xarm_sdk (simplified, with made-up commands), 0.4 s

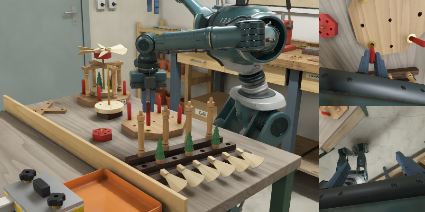R 304 -325 360, 0 0 -100, 0 -100 0, 110. L 493 305 104, 0 0 -100, -99 11 0, 13. Base. Camera 787 1428 500, -27 -91 -32, -96 28 1
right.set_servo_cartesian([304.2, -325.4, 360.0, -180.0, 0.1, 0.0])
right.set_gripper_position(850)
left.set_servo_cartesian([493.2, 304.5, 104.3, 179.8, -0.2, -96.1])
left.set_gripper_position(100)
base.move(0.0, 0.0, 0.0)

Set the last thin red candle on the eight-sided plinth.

right.set_servo_cartesian([304.1, -325.4, 359.9, -179.9, 0.1, 0.0])
left.set_servo_cartesian([492.9, 305.5, 96.2, 180.0, -0.2, -96.1])
left.set_gripper_position(0)
